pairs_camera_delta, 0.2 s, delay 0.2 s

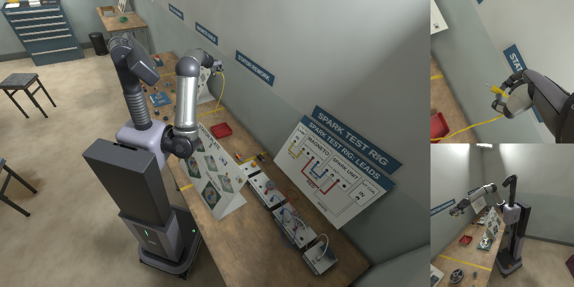R 18 -393 1152, 24 57 78, 66 -69 30, 2, tips 15 28 90, 16 47 91, 6 38 52, -9 37 46. Base. Camera 986, 3 -68 -73

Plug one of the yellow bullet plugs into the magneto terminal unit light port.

position x=+73 y=+72 z=-74 rotation rx=-17.2 ry=+23.9 rz=+10.1 grip=-2 thumb thumb_x=+2 thumb_y=+14 thumb_z=-7 index index_x=+3 index_y=-14 index_z=-9 middle middle_x=+0 middle_y=+0 middle_z=+0 ring ring_x=+0 ring_y=+0 ring_z=+0 | base forward=+0 left=+0 turn_left=+0.0
